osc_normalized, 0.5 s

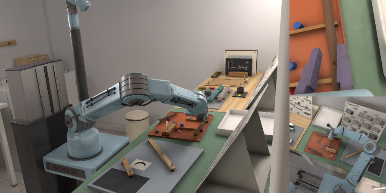R 542 320 63, -3 77 -64, 100 4 -1, 25. Base. Camera 876 -917 559, -44 85 -28, 89 44 -7

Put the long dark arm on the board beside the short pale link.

[-0.031, 0.059, -0.200, -0.013, -0.004, 0.014, 0.32, 0.000, 0.000, 0.000]
